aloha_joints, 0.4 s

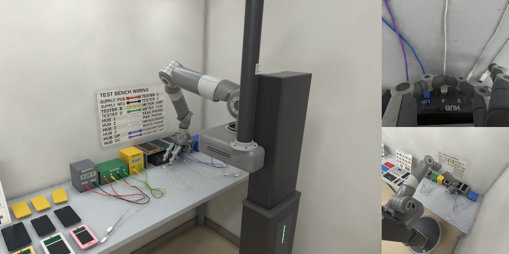R joints -14 73 -42 92 -90 -52 36, 627 -144 37, 9 6 -99, -1 100 6, 0, tips 0 -13 158, 30 104 171, 0 6 161, -30 105 171. Torso joints 877. Base. Camera -559 854 721, 71 -64 -30, -67 -74 1
[-0.249, 1.276, -0.729, 1.611, -1.574, -0.901, 0.636, 0.00, 0.000, -0.013, 0.158, 0.030, 0.104, 0.171, 0.000, 0.006, 0.161, -0.030, 0.105, 0.171, 0.877, 0.000, 0.000, 0.000]

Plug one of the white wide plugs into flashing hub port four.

[-0.231, 1.287, -0.727, 1.574, -1.586, -0.925, 0.657, 0.00, 0.000, 0.003, 0.147, 0.030, 0.100, 0.174, 0.000, -0.019, 0.142, -0.030, 0.100, 0.174, 0.877, 0.000, 0.000, 0.000]
